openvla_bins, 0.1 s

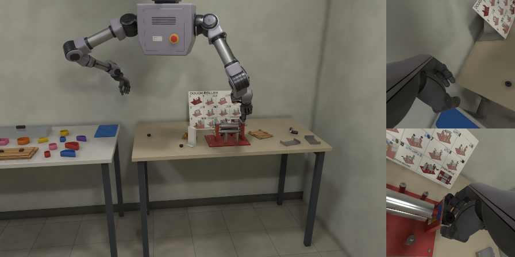R 335 -63 2118, 1 94 33, 19 -33 93, 35, tips 15 22 124, 23 72 126, 5 72 126, -11 40 66, -27 38 60. L -473 -249 2195, 0 94 34, -46 30 -83, 31, tips 15 -24 124, 23 -70 125, 5 -70 125, -13 -70 121, -33 -71 109. Base. Camera 822, 0 -94 -34

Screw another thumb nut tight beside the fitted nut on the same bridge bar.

128 128 128 127 98 118 93 128 128 128 128 128 128 128 128 128 128 128 128 128 128 128 128 128 128 128 128 128 82 128 128 128 128 128 128 128 128 128 128 128 128 128 128 128 128 128 128
